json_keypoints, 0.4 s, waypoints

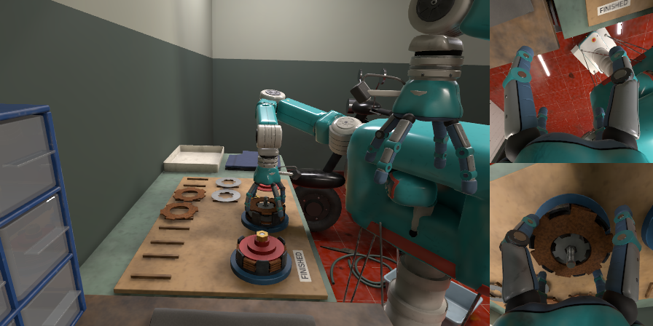R 305 -340 831, 0 1 -100, 100 -1 0, 115, tips 0 -65 124, 79 0 121, 0 64 124, -75 0 122. L 352 104 1092, 0 0 -100, 0 -100 0, 126, tips 0 73 123, 73 0 123, 0 -73 123, -73 0 123. Base. Camera 766 330 1223, -47 -83 -31, -87 49 2
{"right": {"points": [304.8, -341.0, 951.4, 237.4, -339.6, 831.4, 372.4, -340.4, 831.5], "thumb": [0.0, -64.5, 123.9], "index": [79.0, 0.0, 120.6], "middle": [0.0, 63.9, 123.9], "ring": [-75.4, 0.0, 121.9]}, "left": {"points": [352.3, 104.4, 1212.1, 352.1, 31.3, 1092.2, 352.0, 177.4, 1092.1], "thumb": [0.0, 72.7, 123.1], "index": [72.8, 0.0, 123.1], "middle": [0.0, -72.8, 123.1], "ring": [-72.8, 0.0, 123.1]}, "base": [0.0, 0.0, 0.000]}

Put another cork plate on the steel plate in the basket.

{"right": {"points": [304.7, -339.7, 932.3, 243.9, -340.3, 812.5, 364.5, -340.5, 812.0], "thumb": [0.0, -43.6, 125.8], "index": [78.7, 0.0, 120.8], "middle": [0.0, 33.6, 124.8], "ring": [-75.3, 0.0, 121.7]}, "left": {"points": [352.2, 104.4, 1211.4, 352.1, 31.3, 1091.5, 352.0, 177.4, 1091.4]}, "base": [0.3, 0.0, 0.000]}
